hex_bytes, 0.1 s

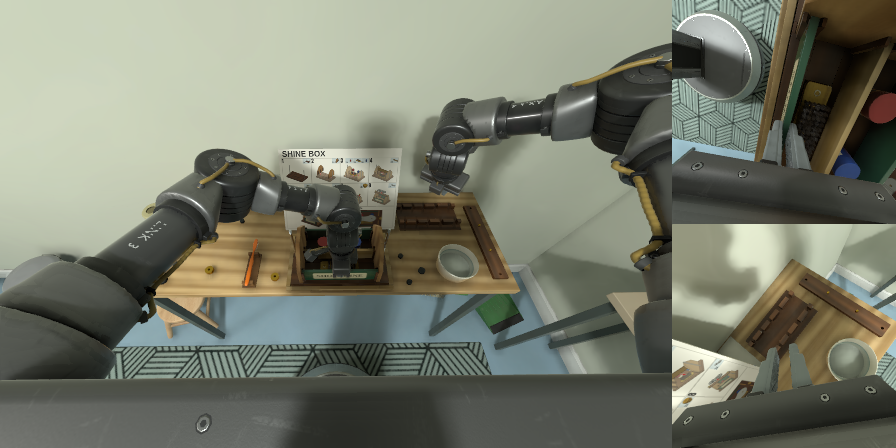R 316 518 516, 32 87 38, 77 0 -64, 16. L 13 685 327, -1 100 -1, -1 1 100, 7. Base. Camera 1562, 0 80 60, 100 0 0

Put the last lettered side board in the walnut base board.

800800800800800800DAC800800800800800800CC8800800800
